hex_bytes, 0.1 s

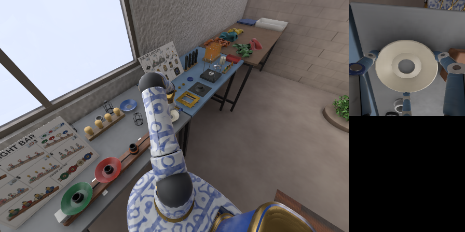R -31 760 660, 1 100 1, -90 1 -43, 122, tips 0 -72 147, 58 33 147, -59 34 147. Base. Camera 1601, 0 76 65, 100 0 0

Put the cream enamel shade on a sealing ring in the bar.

80F814779800800800419800800800800800800800800800800800800
